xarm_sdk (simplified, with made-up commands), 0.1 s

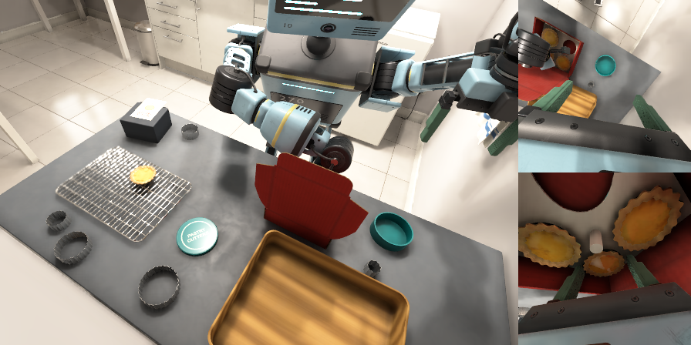R 564 20 29, 23 -38 -90, 86 50 1, 77. L 538 293 329, 0 0 -100, 0 100 0, 110. Base. Camera 982 3 628, -65 -12 -75, -24 97 6
right.set_servo_cartesian([563.7, 19.6, 29.2, 179.5, 26.3, 120.1])
right.set_gripper_position(595)
left.set_servo_cartesian([538.3, 293.2, 329.2, -180.0, 0.1, -180.0])
left.set_gripper_position(850)
base.move(0.0, 0.0, 0.0)

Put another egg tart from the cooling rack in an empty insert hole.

right.set_servo_cartesian([563.7, 19.6, 36.3, 179.4, 26.2, 120.1])
left.set_servo_cartesian([538.5, 293.2, 329.1, -180.0, 0.1, -180.0])
base.move(0.0, 0.1, 0.0)
